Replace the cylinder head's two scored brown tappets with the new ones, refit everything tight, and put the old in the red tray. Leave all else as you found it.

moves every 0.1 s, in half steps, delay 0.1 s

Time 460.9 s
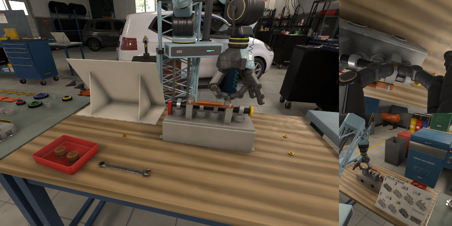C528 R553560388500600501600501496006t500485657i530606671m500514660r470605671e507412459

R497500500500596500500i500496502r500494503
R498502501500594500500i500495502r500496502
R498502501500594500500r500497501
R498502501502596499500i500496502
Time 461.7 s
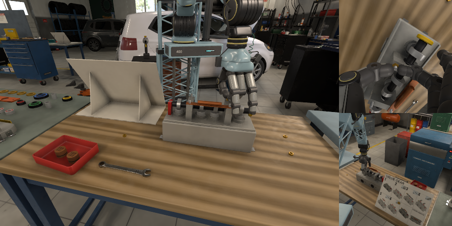C528 R553560388502600501523500403006t500484657i530595676m500514660r470594676e525407464

R498500501500556500500e520498504
R498500501500522500500
hold
hold
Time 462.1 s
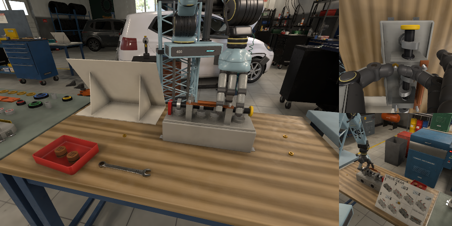C528 R552560388501600500472500404006t500484657i530594676m500513660r470594676e530406465

Rt500503498m500494497
R498500501500498500500t500501499m500498499
R500500500500492500500t500499500m500501500
R500500500500482500500
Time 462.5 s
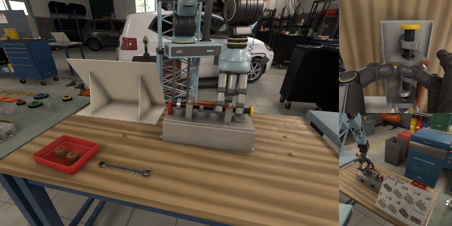C528 R552560388501600500473500404006t500484657i530594676m500513660r470594676e530406465

R500500500500452500500t500498500m500501500
R500500500500424500500t500498500m500502500
R500498500500406500500t500498500i500507497m500502500r500507497
R500498500499404498500
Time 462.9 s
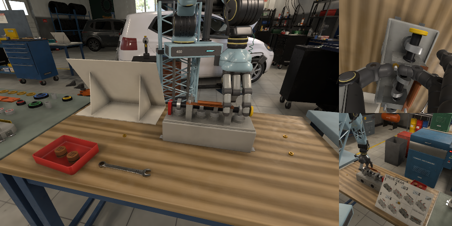C528 R552560388501600501504501400009t500483657i530594676m500515660r470594676e526407464

R500498500499404498500t500499500i500512494m500501500r500512494
R500500500500406500500i500516490r500516491
R500500500498406501500i500516489r500518488
R501502502498404501500t500499501i500514490r500515489
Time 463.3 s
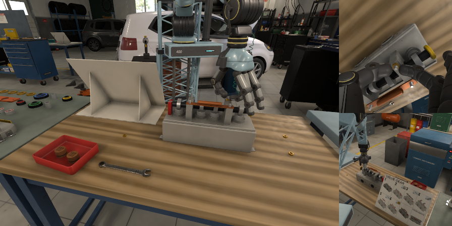C528 R552560388501600501567500425011t500482657i530607670m500516660r470608670e517409462

R500500503500404500500i500510493r500510492
R500500500500406500500i500507495r500506495
R499500498500406500500i500503497e450520488
R500500500500406500500
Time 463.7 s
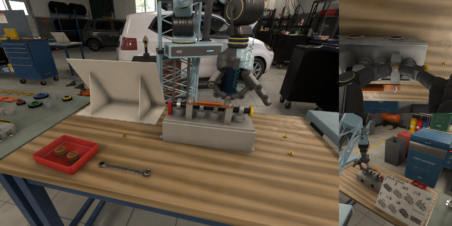C528 R552560388500600501599500484012t500481658i530623658m500516660r470623659e509411460

R500500500500406500500i500502498r500501499
R500500500500406500500
R500500500498404501500
R500500500498404501500
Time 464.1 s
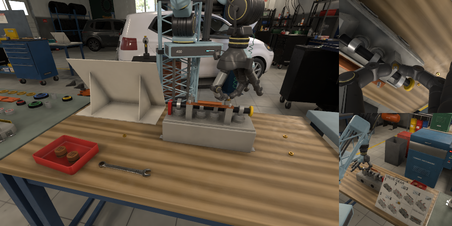C528 R552560388499600501587500550012t500481658i530622660m500516660r470624657e499416458

R500502500500406500500
R500502500500412500500e455528491
R500502500499444498500
R500500500499478498500
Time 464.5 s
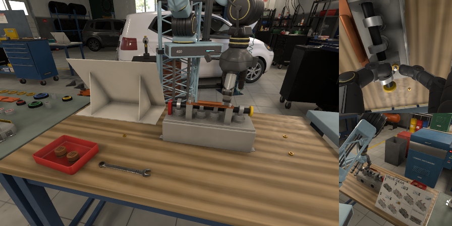C528 R552560388498600500536500593012t500481658i530623659m500516660r470625657e491421456

hold
hold
Rt500502500i500502498m500499501
R500500500500502500500t500501500m500500501
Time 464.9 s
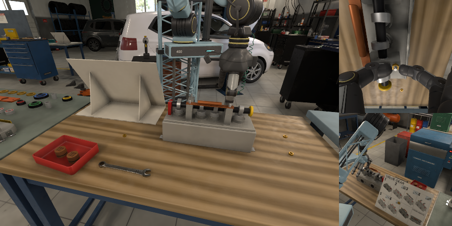C528 R552560388499600500527500596012t500481658i530623659m500516660r470625657e489422456

Rt500504498i500500499m500495497r500498502
R500500500500502500500t500501500i500502498m500498500r500501500
R498498501500506500500m500499500
R500498500500516500500t500504498i500502498m500493497r500498502
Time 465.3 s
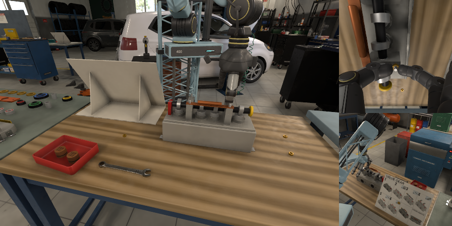C528 R552560388499600500528500596008t500483657i530620661m500514659r470624657e489422456

R500500500500546500500t500505498i500499501m500492496r500495505
R502500499500576500500t500505498i500497502m500491496r500494505
R500500500502592499500t500505497i500496503m500490495r500493506
R500500500502596499500t500506497i500495504m500489495r500492506
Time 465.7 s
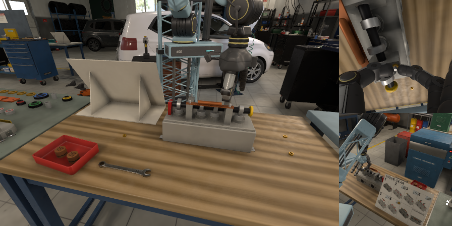C528 R552560388499600500555501583006t500484657i530618663m500514659r470620661e494419457

R499500498502596499500i500492506r500492506e539482506
R500500500501596502500i500492506m500490495r500493505
R499502498501596502500t500505497i500495503m500491495r500493505
R499502498500596500500t500504498m500492496
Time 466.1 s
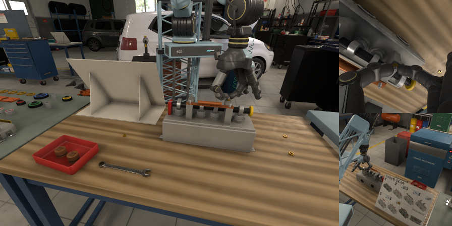C528 R553560388500600501596500529006t500484657i530610669m500513660r470611668e502414458

R499502498500594500500r500497502
R499502498502594499500i500503498m500493496r500501500
R499502498502596499500t500503498e535488507
R497502500500596500500i500505497m500493497
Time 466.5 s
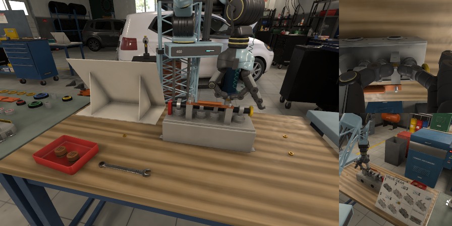C528 R553560388500600501593500462006t500484657i530603673m500513660r470607671e512410460

R497502500500594500500
R498500501500594500500
R498500501502596499500
R498502501502596499500
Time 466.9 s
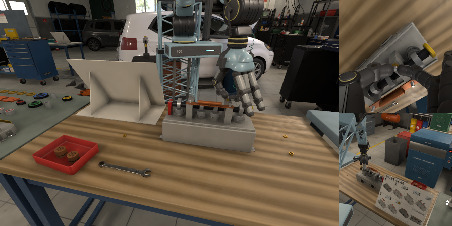C528 R553560388501600501555500416006t500484657i530607671m500513660r470607671e520408462

R498502501500596500500
R498502501500588500500
R498502501501556502500
R500500500500522500500
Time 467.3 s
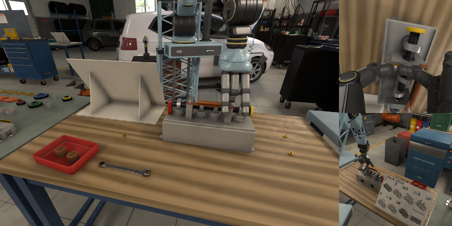C528 R552560388502600500489500401006t500484657i530608670m500513660r470607671e529406465

hold
hold
Rt500503499m500496498
R500500500500498500500t500501499m500498499r500501500
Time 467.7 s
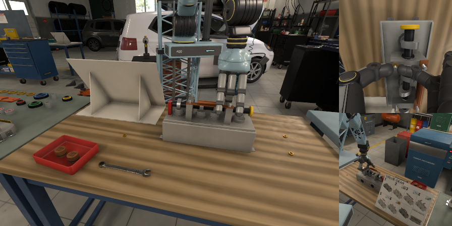C528 R552560388501600499472500404006t500484657i530608670m500513660r470607671e531406465

R500500500500492500500t500499500m500501500
R500500500500482500500
R500500500500452500500t500498500m500502500r500500501
R498498501500424500500r500500501e457508490
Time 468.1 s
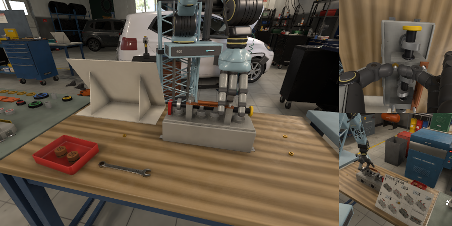C528 R552560388502600499482500402007t500483657i530608670m500514660r470607671e530406465

R498498501500408500500t500498500i500505496m500503500r500505497
R500498500500404500500i500507495r500511492
R503500500498404501500i500511492r500511492
R502500499498404501500i500508494r500509493
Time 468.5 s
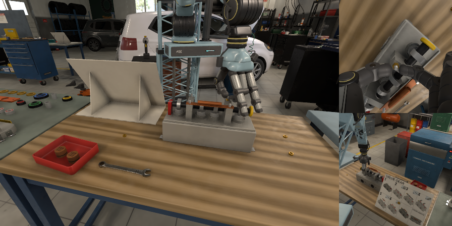C528 R553560388501600501545500411012t500482657i530611668m500517660r470614666e521407463

R498500501500406500500i500505496r500506494
R498500501500406500500i500505496r500506495
R500500500500404500500
R500500500500404500500i500505496e453520488
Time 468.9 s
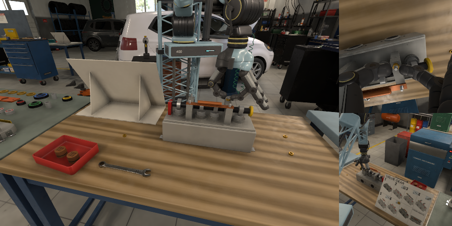C528 R552560388501600501592500460012t500481657i530618663m500517660r470620661e513410461

R500500500500406500500i500505495r500503497
R498500501498406501500i500505496r500502498
R500500500498406501500i500505496r500503498
R500500500500406500500r500504496
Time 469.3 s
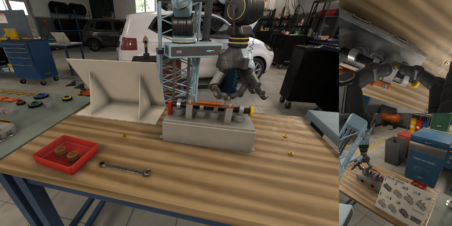C528 R552560388499600501596500527012t500481657i530621660m500517660r470622660e504413459

R500500500500406500500i500503497r500502498e451526489
R500500500500404500500i500501499
R500502500498404501500
R500502500500412500500
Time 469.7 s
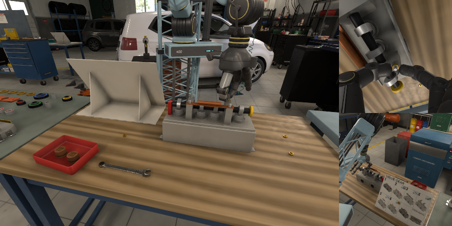C528 R552560388499600501564500577012t500481657i530625657m500517660r470625657e495418457

R501502502500444500500
hold
hold
hold
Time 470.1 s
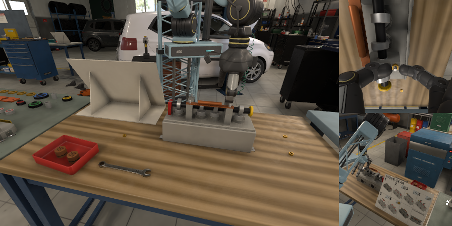C528 R552560388498600500527500596012t500481657i530625657m500517660r470625657e490422455

Rt500501500m500498500
Rt500505500m500495500
Rm500495500
R500500500500502500500m500495500
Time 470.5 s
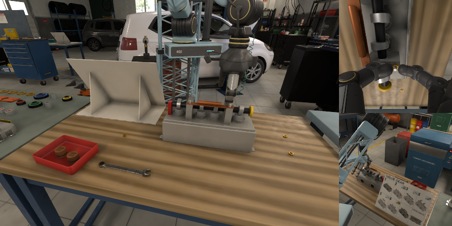C528 R553560388498600500528500596007t500484657i530625657m500514660r470625657e490422455

R500500500500506500500t500499500m500499500
R500500500500514500500t500504497i500497503m500492495r500497503
R500500500500532500500t500509494i500493506m500484490r500493506
R500500500500552500500t500512492i500493506m500479486r500493506
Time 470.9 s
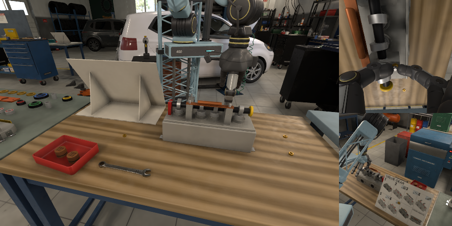C528 R552560388498600500534500594006t500484658i530624658m500513660r470623658e490421456

R500500500500562500500i500492506r500492506
R500500500500564500500t500513492i500492506m500478486r500492506
R500500500500564500500i500492506r500492506e522488505
R499500498502564499500i500492505r500492505
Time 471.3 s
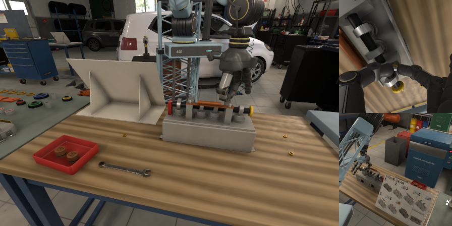C528 R553560388498600501571500570005t500484658i530614666m500513660r470613666e496418457

R499500498502564499500i500492505r500492505
R499500498500564500500i500492505r500493504
R500500500500564500500i500492505r500492504
R499500498500564500500
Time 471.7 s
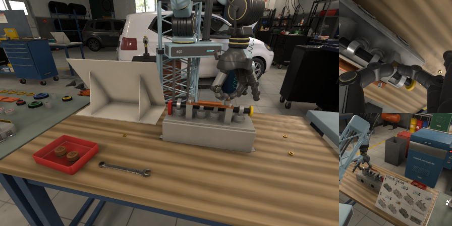C528 R553560388499600502593500537006t500485658i530605671m500513661r470605671e501415458

R499500498500564500500r500494503
R498502501500564500500i500499500r500494503
R498502501500564500500
R498502501500560500500i500499500r500497501
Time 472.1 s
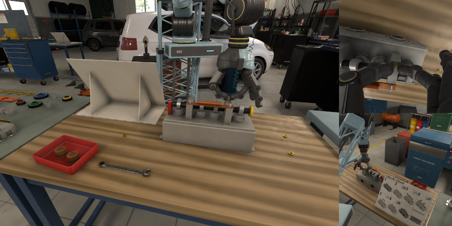C528 R553560388500600501599500487007t500484658i530599675m500514661r470596676e507412459

R499502498500540500500i500497501
hold
Ri500497501
hold
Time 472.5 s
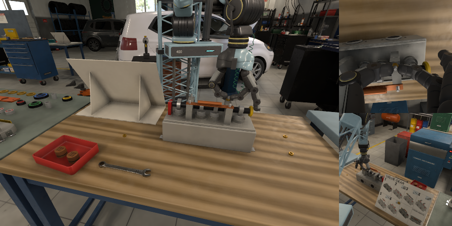C528 R553560388501600501593500464007t500484658i530597675m500514661r470594676e511411460

Rt500510494m500482489
Rt500504498i500501500m500493497
Rt500499500m500500501
Rm500501500
R498500501t500499500
R498486501t500498500m500502500
R500470500t500496500m500504500
R502460499t500495500i500509495m500506500r500510495
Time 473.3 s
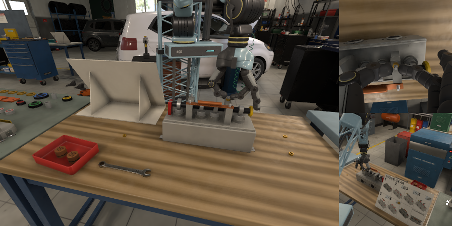C528 R552559388500600501593500464009t500483658i530596676m500515661r470595676e511410461

R506462498i500517490m500504499r500519489
R513470494501502502500t500498500i500522486m500501499r500520488
R521480487i500516489r500518488
R531488481500504500500i500511491r500512491
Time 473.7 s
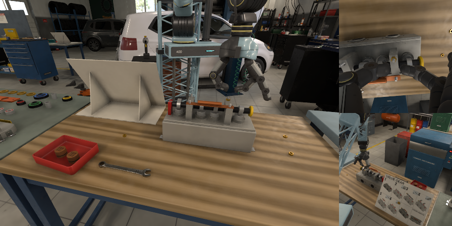C528 R554551387500600501593500463018t500479658i530615665m500520661r470613666e511407464

R540496476500506500500i500507494r500508494
R549504471500508500500r500504496e521524472
R561512464502508499500r500502498e527534464
R572522454500508500500e540542455
